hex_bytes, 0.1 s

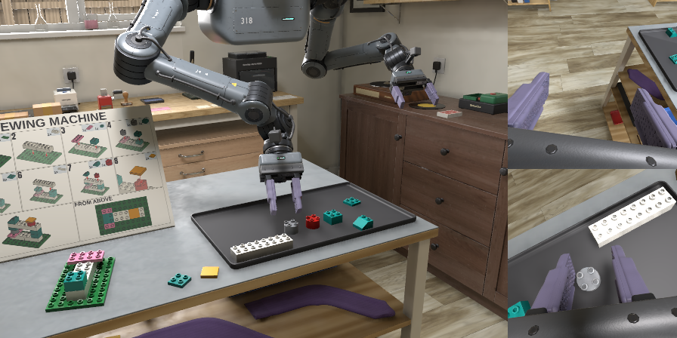R 58 404 928, 7 72 -69, -99 0 -10, 44. L 490 269 1393, 10 51 -85, -100 5 -9, 94. Base. Camera 471, -1 32 95, 100 3 0

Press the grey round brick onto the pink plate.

7D37D28117F580080B893800800800800800800000800800800
